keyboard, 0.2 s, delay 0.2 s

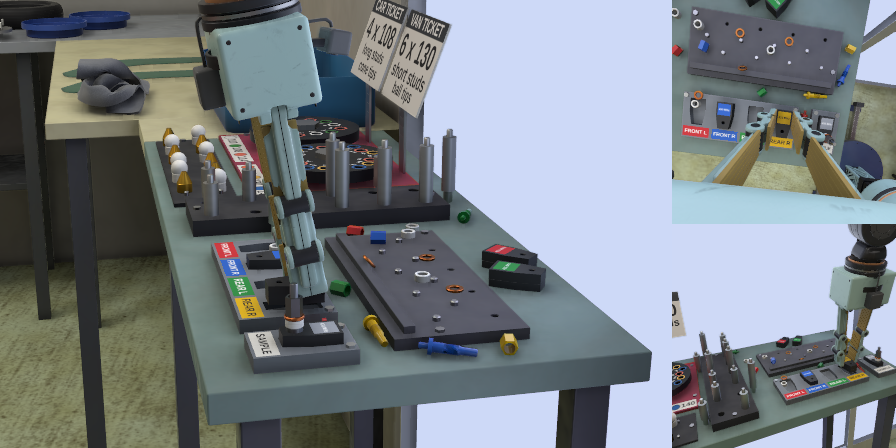R -33 353 1016, 17 98 4, 22 0 -98, 30. Camera 1208, 0 29 96, 100 0 0

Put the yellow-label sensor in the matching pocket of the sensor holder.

> a1 f3 w1 x4
